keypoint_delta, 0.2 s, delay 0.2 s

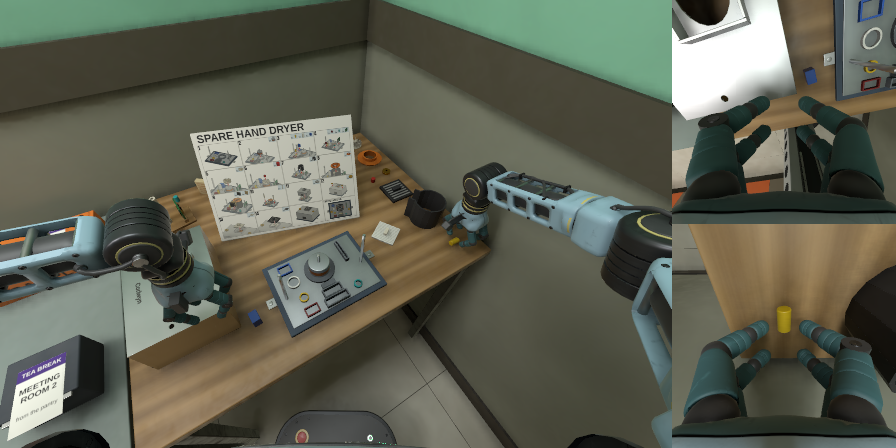R 359 607 457, 15 98 9, -49 0 87, 31, tips 18 -23 131, 19 24 131, -19 23 131, -19 -24 131. L -238 479 192, 0 100 0, 97 0 26, 29, tips 19 23 131, 19 -22 131, -19 -23 131, -19 23 131. Base. Camera 1460, 0 78 63, 100 0 0

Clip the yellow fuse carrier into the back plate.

R498514500502501497497501505t500500500i500500500m500501500r500500500 L500500500496500499505500501t500500500i500500500m500500500r500500500 B500500500
